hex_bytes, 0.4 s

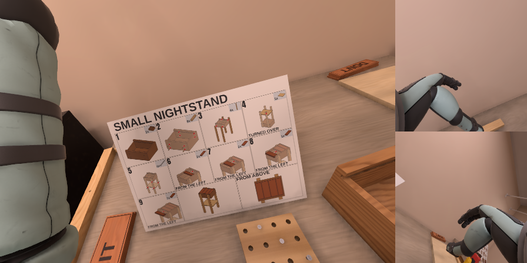R 323 140 178, 21 71 67, 22 -71 67, 44, tips 12 11 104, 17 67 105, 3 68 105. L -213 -118 483, 55 82 15, 21 4 -98, 81, tips 13 11 103, 18 -89 104, 3 -89 105. Base. Head 35 20. Camera 1148, -15 63 76, 97 23 0

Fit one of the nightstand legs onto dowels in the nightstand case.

80580280280080080073C8008008008008008008008008005BD6305A0AD49B8777010800800800800800800800800800800800800800800
